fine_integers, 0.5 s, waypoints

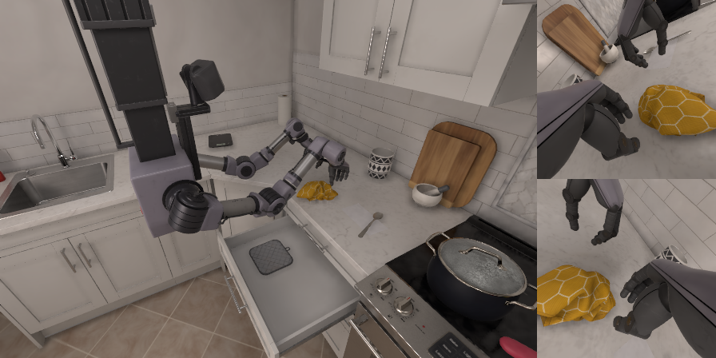R 699 -85 407, 0 0 -100, 83 56 0, 32, tips 15 24 124, 23 70 125, 5 70 125, -13 70 121, -33 71 109. L 699 85 408, 1 0 -100, -70 72 0, 33, tips 15 -23 124, 23 -71 125, 5 -71 125, -13 -71 122, -33 -72 109. Base. Camera 0 -847 1052, 36 76 -53, 89 -45 -3
69936,-8501,40721,14677,27759,3,3156,1498,2368,12434,2255,7013,12537,500,7036,12546,-1287,7043,12138,-3307,7090,10922,69897,8522,40806,-11761,29054,-15,3289,1509,-2304,12426,2263,-7088,12514,500,-7099,12506,-1291,-7098,12183,-3324,-7172,10924,0,0,0

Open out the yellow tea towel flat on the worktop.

71777,-6438,34808,15932,27085,-7,2850,1498,2477,12434,2255,6813,12537,500,6888,12545,-1287,6944,12138,-3307,6990,10922,69905,8528,40808,-11761,29054,-20,3310,1540,-2297,12382,2255,-7109,12512,500,-7053,12507,-1300,-7092,12186,-3341,-7151,10924,-1,22,-1
